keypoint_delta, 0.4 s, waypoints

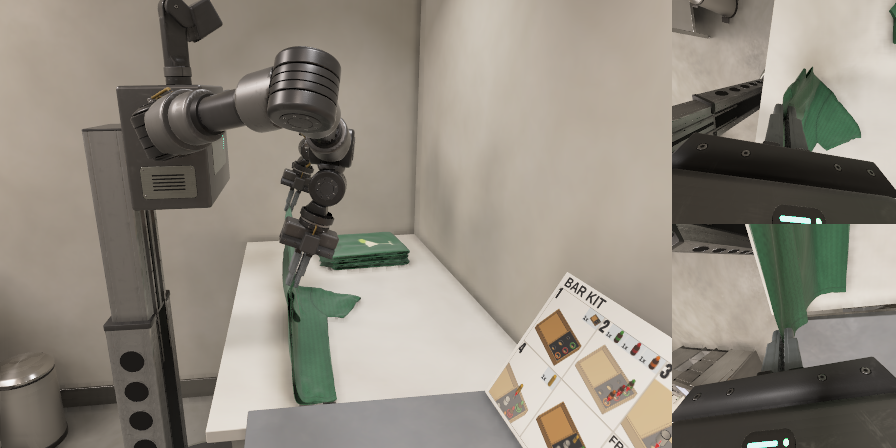R -95 377 906, -37 93 -4, 92 37 10, 4. L -163 379 1529, -37 93 -4, 92 37 10, 5. Base. Camera 1470, 0 27 96, 100 2 0

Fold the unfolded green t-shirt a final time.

R484517498495497500486495499 L485517499492498498485492498 B500500500
